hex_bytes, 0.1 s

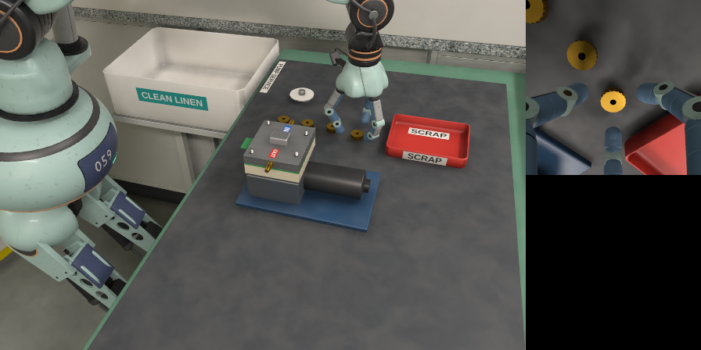R 161 560 781, 1 100 0, 100 -1 -4, 52, tips 0 -35 147, 29 16 147, -29 16 147. Base. Camera 603, -4 66 75, 100 6 0

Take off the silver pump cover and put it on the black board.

8008017737FD8008312BC80076A80388A848804776854804800800800
